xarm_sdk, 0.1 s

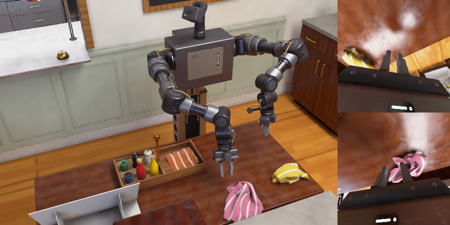R 673 -128 73, 37 -6 -93, 16 99 0, 34. L 530 170 127, 6 6 -100, -70 71 0, 18. Base. Camera 1726 -731 1272, -78 25 -57, 33 94 -4
right.set_servo_cartesian([673.2, -127.9, 73.1, -179.9, 22.1, 170.6])
right.set_gripper_position(264)
left.set_servo_cartesian([530.2, 169.8, 127.5, 180.0, 5.2, -135.3])
left.set_gripper_position(136)
base.move(0.0, 0.0, 0.0)

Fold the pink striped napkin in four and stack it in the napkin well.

right.set_servo_cartesian([683.5, -125.5, 58.9, -179.9, 22.0, 170.7])
left.set_servo_cartesian([530.4, 170.0, 127.4, 180.0, 5.2, -135.3])
